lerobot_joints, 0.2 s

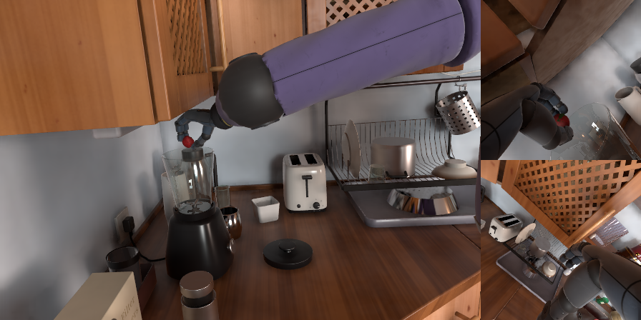R joints 107 10 -73 102 -108 107 -94, 414 13 571, 0 0 -100, 100 0 0, 83, tips 17 -11 104, 26 92 107, 7 92 107. L joints -16 75 8 94 1 -66 90, 405 738 350, 23 53 -81, -34 -74 -58, 21, tips 17 -23 105, 26 -60 106, 7 -60 106. Torso joints 612. Camera -419 544 512, 96 9 -26, 7 -99 -8
{"right_j1.pos": 106.5, "right_j2.pos": 10.2, "right_j3.pos": -72.8, "right_j4.pos": 101.8, "right_j5.pos": -108.1, "right_j6.pos": 106.5, "right_j7.pos": -94.1, "right_grip.pos": 100, "right_thumb_x.pos": 16.7, "right_thumb_y.pos": -10.8, "right_thumb_z.pos": 104.2, "right_index_x.pos": 26.3, "right_index_y.pos": 91.7, "right_index_z.pos": 106.6, "right_middle_x.pos": 7.2, "right_middle_y.pos": 91.7, "right_middle_z.pos": 106.6, "left_j1.pos": -15.9, "left_j2.pos": 74.8, "left_j3.pos": 8.2, "left_j4.pos": 93.9, "left_j5.pos": 0.6, "left_j6.pos": -66.5, "left_j7.pos": 89.9, "left_grip.pos": 26, "left_thumb_x.pos": 16.8, "left_thumb_y.pos": -22.6, "left_thumb_z.pos": 105.3, "left_index_x.pos": 26.3, "left_index_y.pos": -59.6, "left_index_z.pos": 106.4, "left_middle_x.pos": 7.2, "left_middle_y.pos": -59.6, "left_middle_z.pos": 106.4, "t1.pos": 612.0}

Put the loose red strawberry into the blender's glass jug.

{"right_j1.pos": 106.5, "right_j2.pos": 10.2, "right_j3.pos": -72.8, "right_j4.pos": 101.9, "right_j5.pos": -108.1, "right_j6.pos": 106.5, "right_j7.pos": -94.1, "right_grip.pos": 100, "right_thumb_x.pos": 16.7, "right_thumb_y.pos": -10.8, "right_thumb_z.pos": 104.2, "right_index_x.pos": 26.3, "right_index_y.pos": 91.7, "right_index_z.pos": 106.6, "right_middle_x.pos": 7.2, "right_middle_y.pos": 91.7, "right_middle_z.pos": 106.6, "left_j1.pos": -1.6, "left_j2.pos": 73.5, "left_j3.pos": -3.2, "left_j4.pos": 84.4, "left_j5.pos": 6.9, "left_j6.pos": -62.8, "left_j7.pos": 84.5, "left_grip.pos": 7, "left_thumb_x.pos": 16.8, "left_thumb_y.pos": -28.0, "left_thumb_z.pos": 104.4, "left_index_x.pos": 26.3, "left_index_y.pos": -55.3, "left_index_z.pos": 105.5, "left_middle_x.pos": 7.2, "left_middle_y.pos": -58.6, "left_middle_z.pos": 106.2, "t1.pos": 612.1}
